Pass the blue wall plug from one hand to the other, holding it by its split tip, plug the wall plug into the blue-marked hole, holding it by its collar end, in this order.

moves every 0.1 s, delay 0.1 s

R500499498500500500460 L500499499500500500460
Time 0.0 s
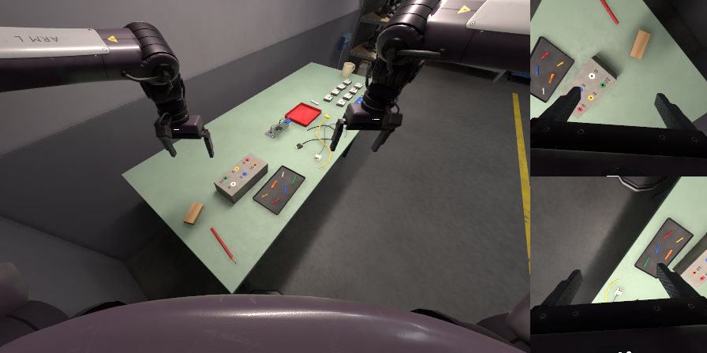C551 R566588346500600500400500502110e602510281 L445599351500600500400500502110e406513288

R500501497501500501460 L504502499500500500460
R499503496502500504460 L511506500501500500460
R500506494503499507500e513503489 L522512501502501500500
R500509491504499511460e522507482 L533518503502502499460
R499511488506499514460 L540523504503502499460
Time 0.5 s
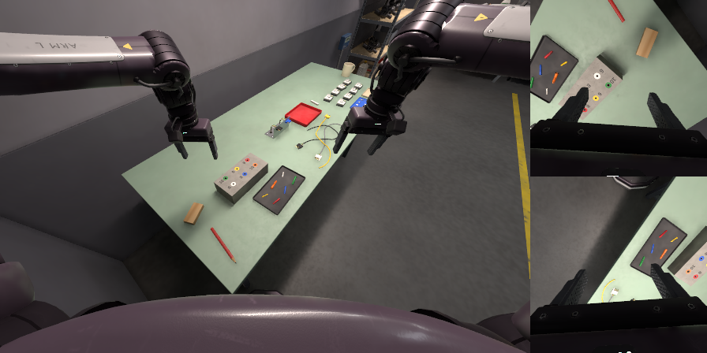C551 R566591344490599504401490501078e609512275 L454605352501600502400501504073e410515293

R500512488507499514460 L544524505503502500460
R499511488506499514466 L544525505503503500466
R498511488506499515500 L543526506504503499500e526522521
R497511488507499515500 L541527505504503499500
R497511487507499514500 L540527505504503499500
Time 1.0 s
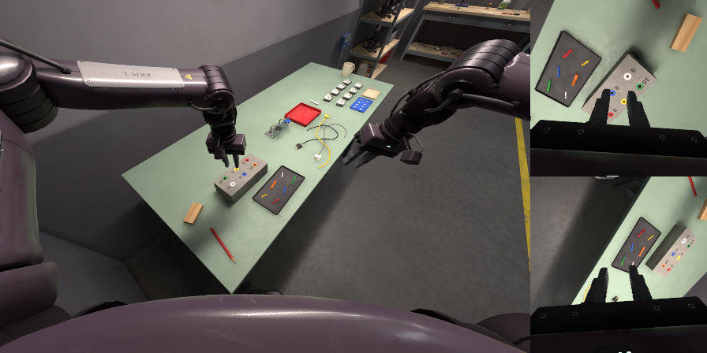C551 R565598338463591516407463496030e625528259 L478620356501600507400500509024e424524304

R497510487506499514500 L540526505505503499500
R498510487506499514500 L540527505505503499500
R498510488507499514500 L540528506504503499500e533529512
R498509488507499514500 L540529506504503499500e534529509
R498509488507499514500 L538530505505503499500e538526506
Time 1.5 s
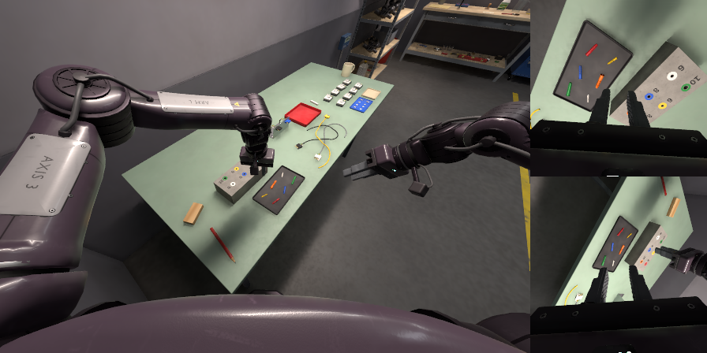C551 R564604332440575526421440488030e632545242 L501636360503599515401501514024e441537310

R498509487507499514500 L537530505505503499500e537523502
R498509487507499514500 L536532505505504499500e537527500
R499510487507499514500 L534534505505504500500
R499509487507500514500e496525477 L528534504504503500500e534536493
R499509487507500515500e494526479 L522533503503502499500e526538492
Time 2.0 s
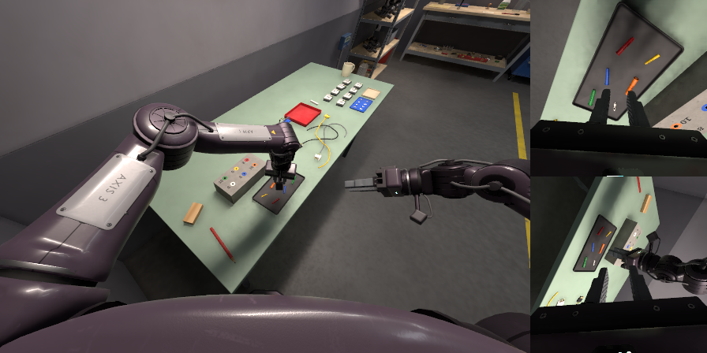C551 R564609326423555533437425479030e632557229 L519652363505598522402500520024e458549311

R498508488507499514500e494519483 L512527502502501499500e519530492
R498509487507499513500e495513486 L504517500
R499506490506500511500 L500508499501500500500
R499503492503500507500 L498504499
R499501495502500503500
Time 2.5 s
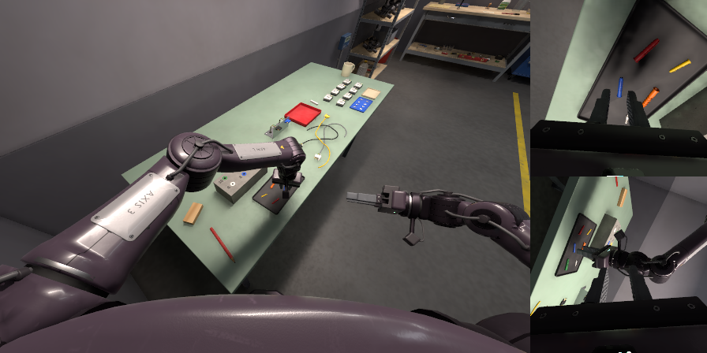C551 R564614321412530537458415469030e628569218 L524663364505597524402500521024e466562308

R499500498501500501500
L499499499
hold
hold
hold
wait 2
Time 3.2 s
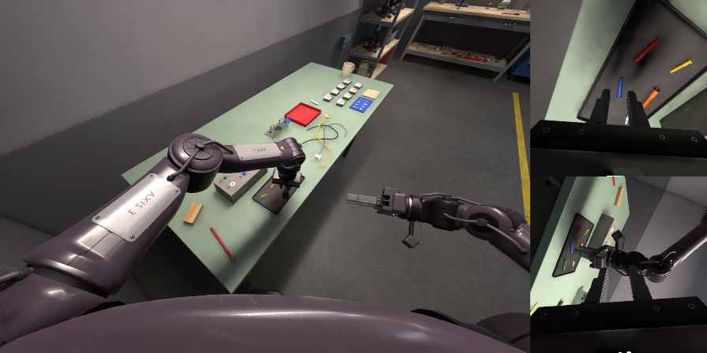C551 R564614320412529538458415468030e628569218 L524663364505597524402500521024e466562308

R498498498 L497498498
R498498497 L497498497
hold
hold
hold
L498505499
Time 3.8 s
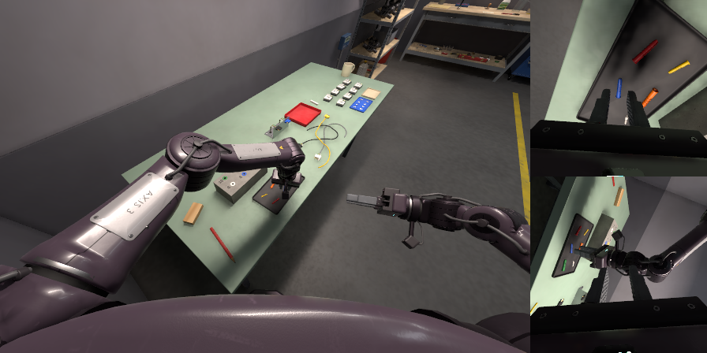C551 R563614320412529538458415468030e628569218 L524663363505597524402500521024e466562308

L498512499e504516495
L498515499
L498514499
L499509499
L499505498e503510495
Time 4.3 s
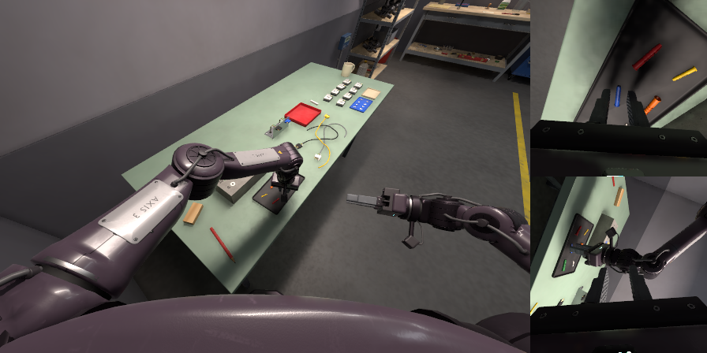C551 R563614320412529538458415468030e628569217 L524670364505597524402500521024e468568306

hold
hold
hold
hold
L499499498501500500476
hold
